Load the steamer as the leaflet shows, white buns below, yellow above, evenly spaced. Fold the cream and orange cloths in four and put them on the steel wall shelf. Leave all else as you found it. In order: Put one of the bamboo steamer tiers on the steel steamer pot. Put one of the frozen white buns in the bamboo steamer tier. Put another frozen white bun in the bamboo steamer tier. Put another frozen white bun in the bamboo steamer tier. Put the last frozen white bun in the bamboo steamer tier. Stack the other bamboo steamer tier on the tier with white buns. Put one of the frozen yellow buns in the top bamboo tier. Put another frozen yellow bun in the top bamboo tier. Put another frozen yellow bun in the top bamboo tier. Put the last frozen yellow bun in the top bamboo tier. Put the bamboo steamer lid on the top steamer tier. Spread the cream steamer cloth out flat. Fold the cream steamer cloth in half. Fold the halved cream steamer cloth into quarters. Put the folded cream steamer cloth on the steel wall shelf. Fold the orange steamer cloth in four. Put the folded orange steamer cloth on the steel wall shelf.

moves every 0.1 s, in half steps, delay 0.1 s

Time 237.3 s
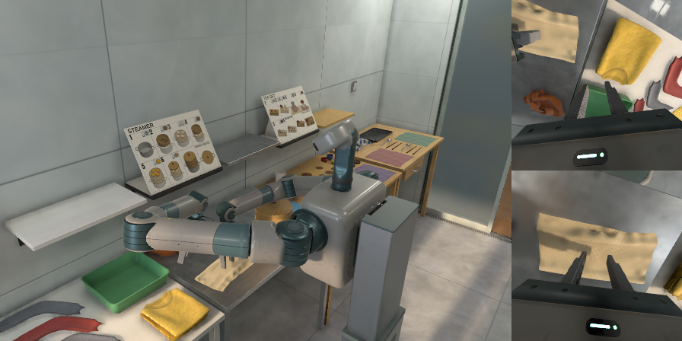C524 R470781618500600500444500417049e542705663 L429744578475597505483500402040e419661496

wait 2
R503500501
R503504501
R503508501
R502510499
R502510499
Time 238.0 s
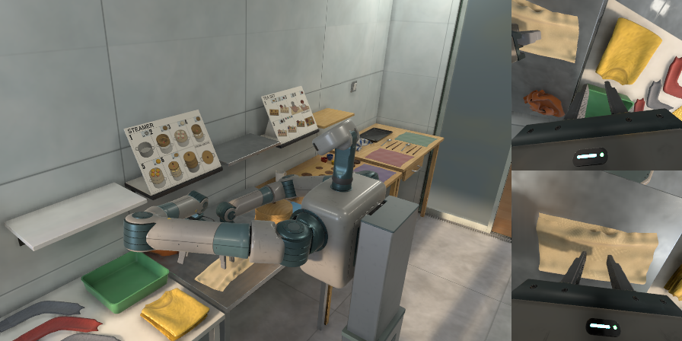C524 R470781618500600500444500417049e542705663 L429744578475597505483500402040e419661496

R502512499
R504512501501502502500
R504510501
R503510501
